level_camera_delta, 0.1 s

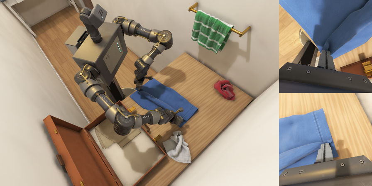R 154 1103 377, 54 82 19, 57 -19 -80, 3. L -155 1081 652, -20 98 -3, -10 -5 -99, 3. Base. Camera 1927, -12 87 48, 99 14 0

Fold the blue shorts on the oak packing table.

R498503498500500499499 L497506498500500500498 B500500500
